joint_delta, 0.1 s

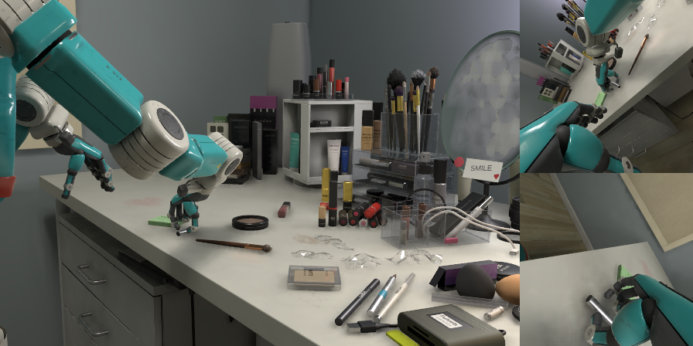R joints 44 18 -40 59 72 -72 -76, 371 -64 745, -1 0 -100, 1 100 0, 12, tips 11 16 72, 11 46 73, 4 29 48, -6 27 43, -14 26 38. L joints 15 5 -71 132 -27 -116 57, 206 -31 839, 0 0 -100, -100 0 0, 63, tips 10 8 81, 14 -69 82, 3 -70 83, -8 -70 80, -19 -69 68. Torso joints 332. Camera -259 -785 1008, 75 64 -16, 65 -76 0

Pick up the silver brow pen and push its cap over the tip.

R500509502524500490517499t500500500i501500500m500500500r500499501l500500500
